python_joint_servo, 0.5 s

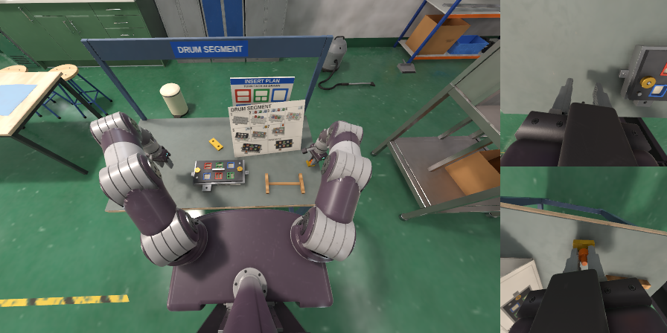R joints 23 69 25 52 0 35 46, 507 -379 31, -1 1 -100, -93 -36 1, 18. L joints 32 53 26 68 0 33 -40, 457 436 106, 0 0 -100, -15 -99 0, 40. Torso joints 884. Base. Camera 9 -1 882, 48 -1 -88, -2 -100 0
right.servo_j([0.405, 1.204, 0.430, 0.908, 0.005, 0.608, 0.798])
right.gripper.move(0.018)
left.servo_j([0.556, 0.922, 0.457, 1.189, -0.009, 0.572, -0.701])
left.gripper.move(0.040)
torso.move(0.884)
base.move(0.000, 0.000, 0.000)

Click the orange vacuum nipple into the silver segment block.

right.servo_j([0.373, 0.996, 0.490, 1.068, 0.005, 0.592, 0.796])
right.gripper.move(0.000)
